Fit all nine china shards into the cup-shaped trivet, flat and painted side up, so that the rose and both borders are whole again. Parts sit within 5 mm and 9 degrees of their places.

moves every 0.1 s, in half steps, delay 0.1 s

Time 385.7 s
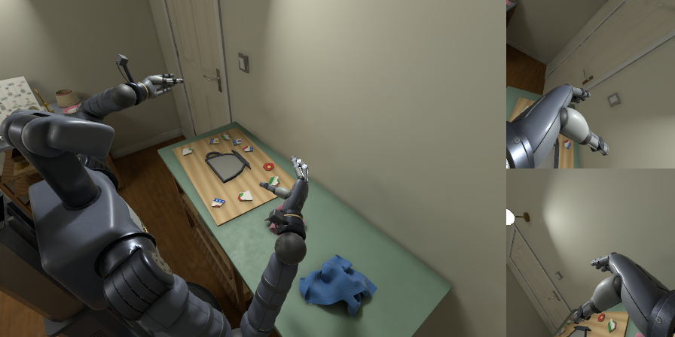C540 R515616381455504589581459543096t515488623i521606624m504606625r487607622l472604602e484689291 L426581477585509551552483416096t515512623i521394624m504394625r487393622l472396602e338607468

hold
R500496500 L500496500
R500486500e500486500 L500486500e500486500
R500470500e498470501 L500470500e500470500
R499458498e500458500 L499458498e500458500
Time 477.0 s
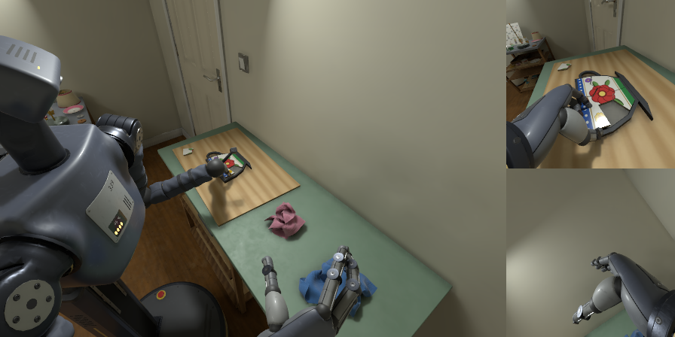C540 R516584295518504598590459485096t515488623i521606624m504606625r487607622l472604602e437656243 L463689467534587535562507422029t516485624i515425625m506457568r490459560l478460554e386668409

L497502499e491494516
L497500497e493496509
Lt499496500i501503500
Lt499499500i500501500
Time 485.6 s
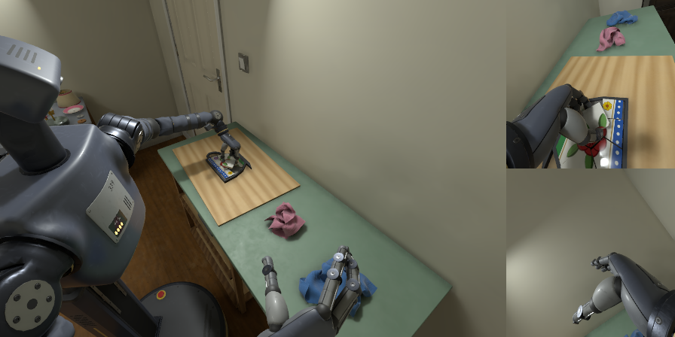C540 R516584295519504598590459485096t515488623i521606624m504606625r487607622l472604602e437656243 L467685480480594471410494543031t516486625i515423626m506456567r490459560l478460554e388627466

hold
hold
hold
L512504492500518500500
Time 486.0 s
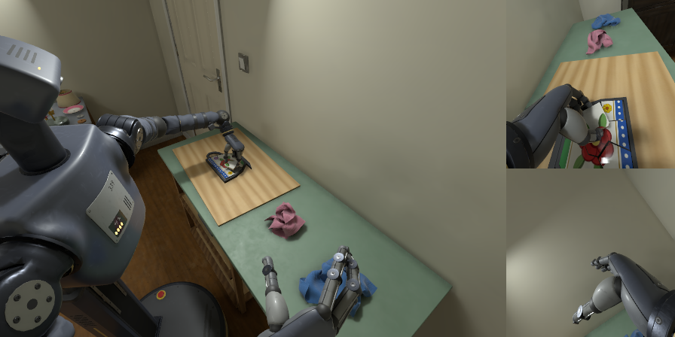C540 R515584295518504598590459485096t515488623i521606624m504606625r487607622l472604602e437656243 L469686479477594474415494553031t516486625i515423626m506456567r490459560l478460554e395626467

L524510483501536502500
L525508487501532502500
L514504493500520500500
hold
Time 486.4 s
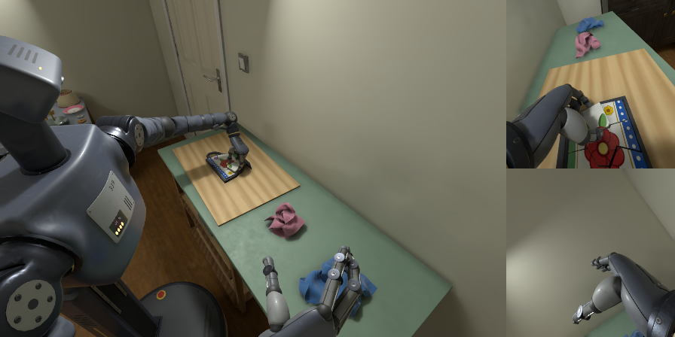C540 R516584295519504598590459485096t515488623i521606624m504606625r487607622l472604602e437656243 L473687477472594479427493568031t516486625i515423626m506456567r490459560l478460554e404627468

L499500498
hold
hold
hold
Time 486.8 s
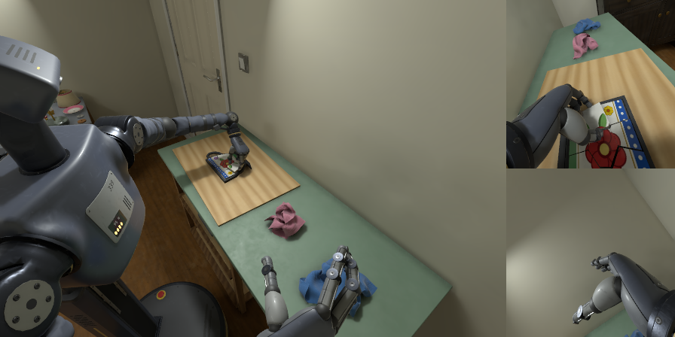C540 R515584295518504598590459485096t515488623i521606624m504606625r487607622l472604602e437656243 L473688477472594479429494570031t516486625i515423626m506456567r490459560l478460554e406627467

hold
L497502499505500490500
L497506499509498482500
L496506499509498484500
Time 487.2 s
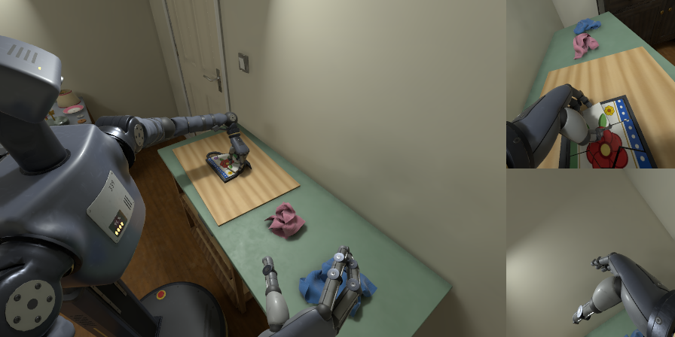C540 R516584295518504598590459485096t515488623i521606624m504606625r487607622l472604602e437656243 L473688477476595482428496570031t516486625i515423626m506456567r490459560l478460554e404627467

L497504499507500489500e475496500
L497504497502500493500
L497502497
L497500497
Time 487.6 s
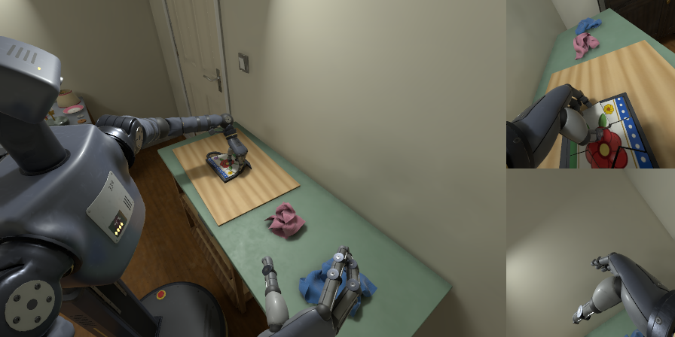C540 R516584295518504598590459485096t515488623i521606624m504606625r487607622l472604602e437656243 L473689476483597485428498569031t516486625i515423626m506456567r490459560l478460554e398627467

L496498495
hold
hold
L499500498
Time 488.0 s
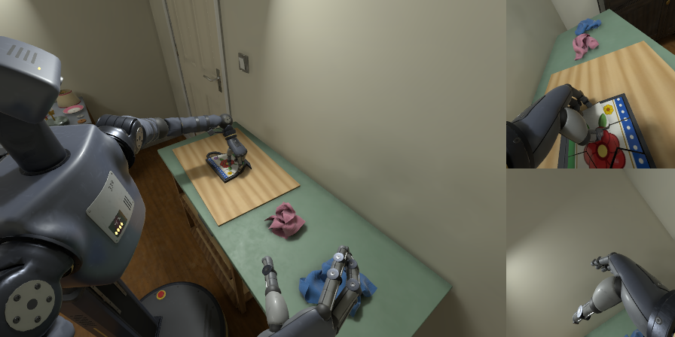C540 R516584295518504598590459485096t515488623i521606624m504606625r487607622l472604602e437656243 L472689476484597485428499569031t516486625i515423626m506456567r490459560l478460554e397627467

hold
hold
hold
L503500501497500510500
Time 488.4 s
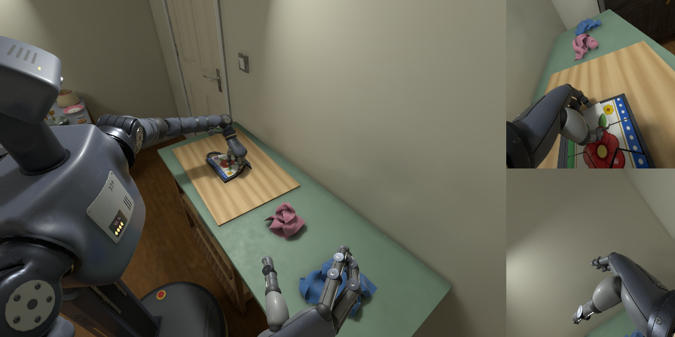C540 R516584295518504598590459485096t515488623i521606624m504606625r487607622l472604602e437656243 L472689475484597485428499569031t516486625i515423626m506456567r490459560l478460554e397627467

L504500505493500517500
L506502504493500517500
L505504502495500515500
hold
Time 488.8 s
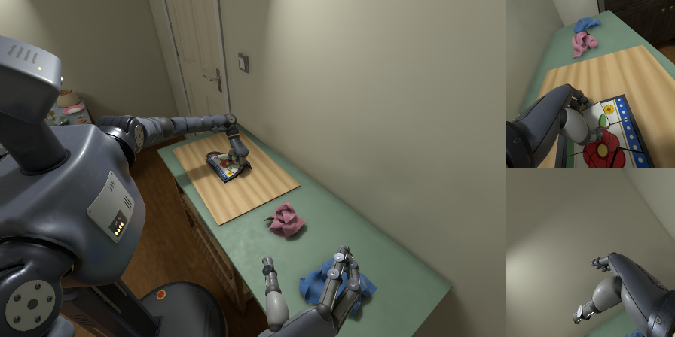C540 R516584295519504598590459485096t515488623i521606624m504606625r487607622l472604602e437656243 L473689476475595481428495569031t515486625i515423626m506456567r490459560l478460554e403627468

L498500501t500496500i500504500
Lt500499500i500501500
L500500500t500501500i500499500
Lt500502500i500498500
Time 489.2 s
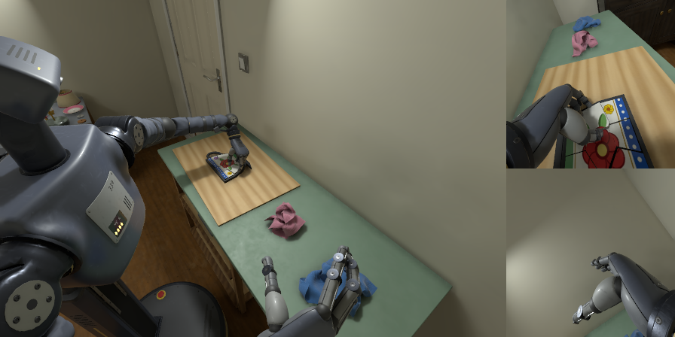C540 R515584295518504598590459485096t515488623i521606624m504606625r487607622l472604602e437656243 L472690476472594480428493569032t515486625i514422626m506456567r490459560l478460554e405627467

Lt500503500i500497500
Lt500502500
Li500498500m500500503r500500502l500500502
Lm500500505l500500503
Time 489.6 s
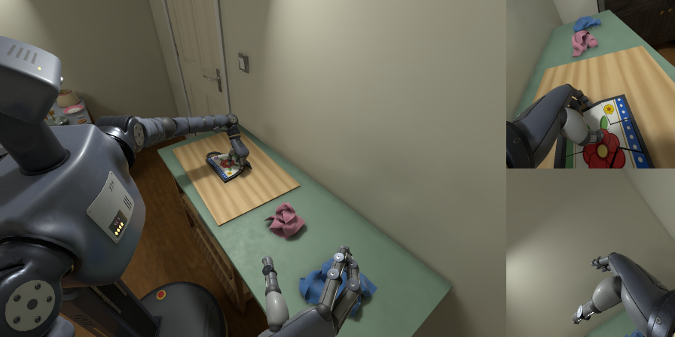C540 R516584295518504598590459485096t515488623i521606624m504606625r487607622l472604602e437656243 L473690476472594480428493569036t515489625i515419626m506456567r490459560l478460554e405627467

Lm500500505r500500502
Lt500499500m500500504r500500502
Lr500500502l500500502
Lr500500502
Lr500500502
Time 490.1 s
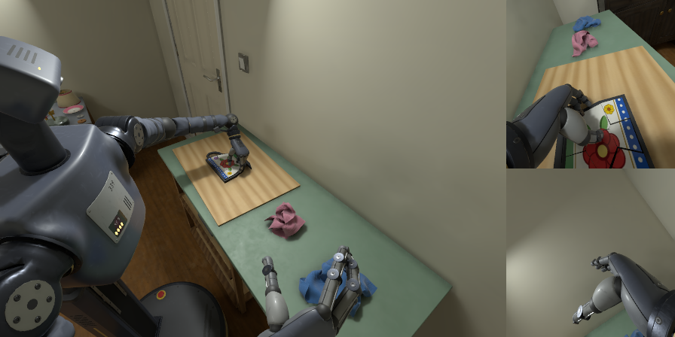C540 R516584295518504598590459485096t515488623i521606624m504606625r487607622l472604602e437656243 L473690476472594480428493569036t515488625i515419626m506457574r490459564l478460558e405628467

hold
L500494500r500501501l501501501
L500486500t500505500i501495500
L492474496500498500500t500513500i501487500
L484464491500494500500t499514500i500486500
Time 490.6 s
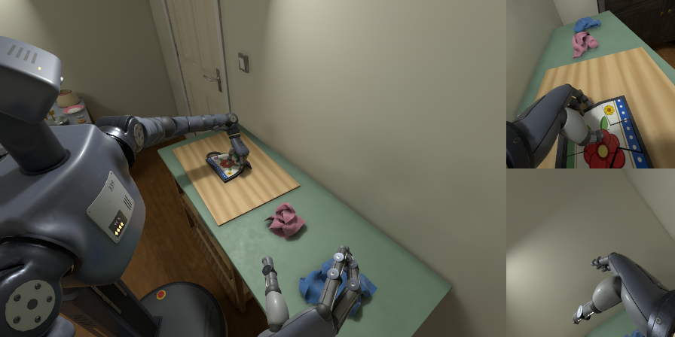C540 R516584295518504598590459485096t515488623i521606624m504606625r487607622l472604602e437656243 L472688476472594480428493569039t515491625i515415626m506456574r490460566l479461560e405627468

L468456482497486499500t500510499e437488501
L453452474497480497500e416502489
L437448467497474497500e395512473
L425444461497468497500
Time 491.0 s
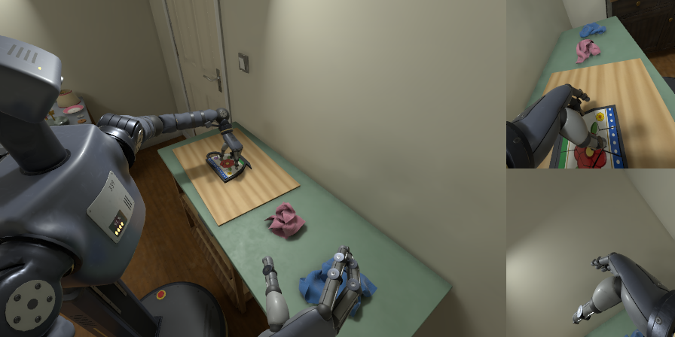C540 R516584295518504598590459485096t515488623i521606624m504606625r487607622l472604602e437656243 L467680472475594476422495562058t515503624i515403626m506456574r490460566l479461560e392625468

L418442459497464497500
L417444457497464497500
L425450461497468497500
L435458466497474499500
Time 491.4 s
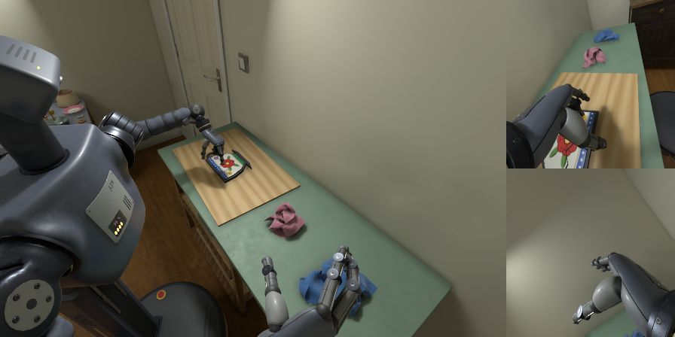C540 R515584295518504598590459485096t515488623i521606624m504606625r487607622l472604602e437656243 L448666462486594469408499538058t515503624i515403626m506456574r490460566l479461560e367629456

L455470475497482499500
L476480485497490499500e476514468
L489490493498496501500e494514483
Le501506496
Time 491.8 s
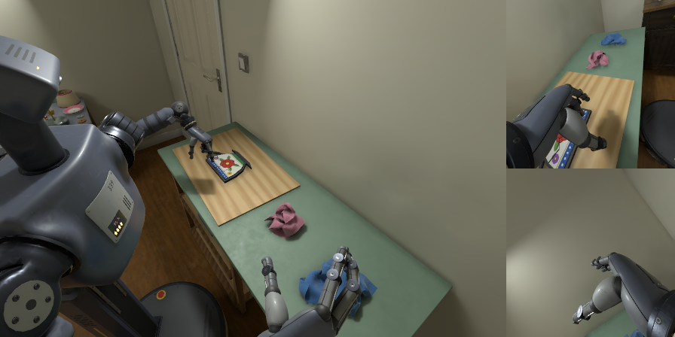C540 R515584295518504598590459485096t515488623i521606624m504606625r487607622l472604602e437656243 L440660458491594467404500527058t515503624i515403626m506456574r490460566l479461560e355632445

hold
L500500500500500500500
hold
hold
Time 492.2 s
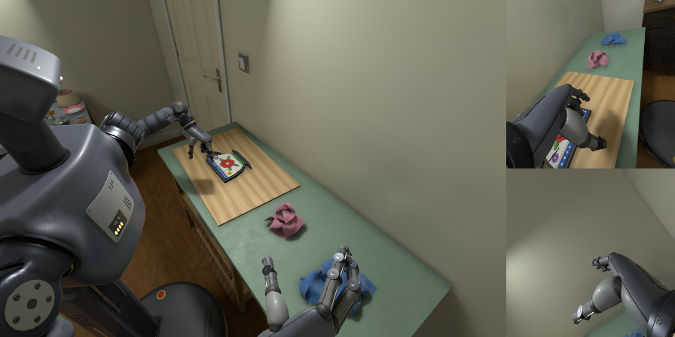C540 R516584295518504598590459485096t515488623i521606624m504606625r487607622l472604602e437656243 L440660458491594467404500527058t515503624i515403626m506456574r490460566l479461560e355632444

hold
hold
hold
hold
